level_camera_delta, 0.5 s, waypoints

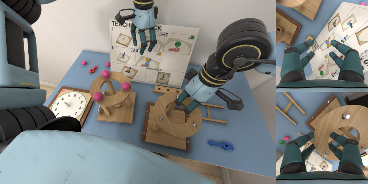R 174 337 164, -1 100 -1, -78 -1 -62, 33, tips 19 -24 130, 19 25 131, -19 25 131, -19 -24 131. L 18 268 386, 1 100 0, -42 0 91, 42, tips 19 29 131, 19 -29 131, -19 -29 131, -19 29 131. Head 21 58. Camera 518, 0 85 53, 100 0 0

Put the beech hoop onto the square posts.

R500500500500500500504t500497500i500503500m500503500r500497500 L500500500500500500500t500500500i500500500m500500500r500500500
